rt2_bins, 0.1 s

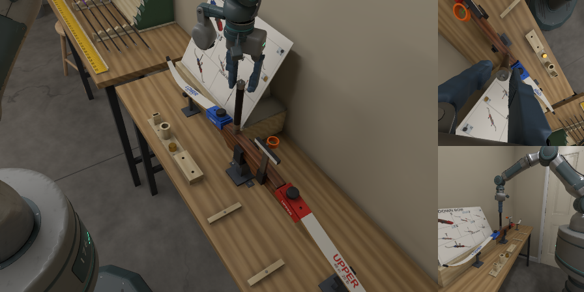R 594 251 330, 0 0 -100, -81 59 0, 36. Base. Camera 389 -381 843, 17 63 -76, 97 -23 3

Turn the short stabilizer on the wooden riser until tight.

0 127 125 128 128 128 173 152 128 128 128
